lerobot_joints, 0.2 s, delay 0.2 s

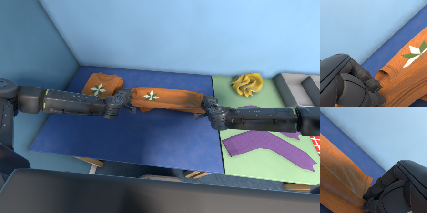R joints 73 50 -117 115 -1 -64 109, 505 -185 842, 28 -1 -96, 96 -3 28, 0, tips 12 32 104, 18 41 105, 3 41 105, -10 38 102, -23 40 92. L joints 77 51 -120 113 -1 -57 108, 518 195 842, 28 -1 -96, -96 3 -28, 0, tips 13 -30 105, 18 -42 106, 3 -41 106, -11 -38 102, -24 -40 92. Torso joints 754. Base. Head 4 57. Camera 123 5 1411, 54 4 -84, 8 -100 0
{"right_j1.pos": 73.2, "right_j2.pos": 49.8, "right_j3.pos": -116.5, "right_j4.pos": 115.4, "right_j5.pos": -1.0, "right_j6.pos": -64.1, "right_j7.pos": 108.5, "right_grip.pos": 0, "right_thumb_x.pos": 11.6, "right_thumb_y.pos": 31.6, "right_thumb_z.pos": 104.3, "right_index_x.pos": 18.4, "right_index_y.pos": 41.1, "right_index_z.pos": 105.2, "right_middle_x.pos": 2.8, "right_middle_y.pos": 40.9, "right_middle_z.pos": 104.6, "right_ring_x.pos": -10.1, "right_ring_y.pos": 37.9, "right_ring_z.pos": 102.1, "right_little_x.pos": -22.9, "right_little_y.pos": 40.3, "right_little_z.pos": 92.2, "left_j1.pos": 76.8, "left_j2.pos": 50.7, "left_j3.pos": -119.9, "left_j4.pos": 112.6, "left_j5.pos": -1.4, "left_j6.pos": -56.9, "left_j7.pos": 108.2, "left_grip.pos": 0, "left_thumb_x.pos": 13.0, "left_thumb_y.pos": -30.2, "left_thumb_z.pos": 105.4, "left_index_x.pos": 18.4, "left_index_y.pos": -42.5, "left_index_z.pos": 105.7, "left_middle_x.pos": 2.9, "left_middle_y.pos": -41.4, "left_middle_z.pos": 105.7, "left_ring_x.pos": -10.9, "left_ring_y.pos": -38.1, "left_ring_z.pos": 102.1, "left_little_x.pos": -23.6, "left_little_y.pos": -40.3, "left_little_z.pos": 92.1, "t1.pos": 754.3, "forward.pos": 0.0, "left.pos": 0.0, "turn_left.pos": 0.0, "pan.pos": 4.5, "tilt.pos": 57.3}

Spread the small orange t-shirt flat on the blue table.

{"right_j1.pos": 68.8, "right_j2.pos": 50.1, "right_j3.pos": -117.1, "right_j4.pos": 116.4, "right_j5.pos": -8.3, "right_j6.pos": -67.1, "right_j7.pos": 112.0, "right_grip.pos": 0, "right_thumb_x.pos": 18.2, "right_thumb_y.pos": 69.7, "right_thumb_z.pos": 80.4, "right_index_x.pos": 14.5, "right_index_y.pos": 19.2, "right_index_z.pos": 93.2, "right_middle_x.pos": 4.5, "right_middle_y.pos": 31.3, "right_middle_z.pos": 98.9, "right_ring_x.pos": -10.1, "right_ring_y.pos": 37.8, "right_ring_z.pos": 102.0, "right_little_x.pos": -22.7, "right_little_y.pos": 41.1, "right_little_z.pos": 92.1, "left_j1.pos": 72.2, "left_j2.pos": 51.5, "left_j3.pos": -119.9, "left_j4.pos": 113.8, "left_j5.pos": -9.2, "left_j6.pos": -59.8, "left_j7.pos": 111.8, "left_grip.pos": 0, "left_thumb_x.pos": 18.7, "left_thumb_y.pos": -71.7, "left_thumb_z.pos": 79.8, "left_index_x.pos": 14.5, "left_index_y.pos": -19.5, "left_index_z.pos": 92.9, "left_middle_x.pos": 4.1, "left_middle_y.pos": -29.5, "left_middle_z.pos": 98.6, "left_ring_x.pos": -10.9, "left_ring_y.pos": -38.1, "left_ring_z.pos": 102.1, "left_little_x.pos": -23.4, "left_little_y.pos": -41.0, "left_little_z.pos": 92.0, "t1.pos": 754.2, "forward.pos": 0.0, "left.pos": -0.1, "turn_left.pos": 0.0, "pan.pos": 4.5, "tilt.pos": 57.3}
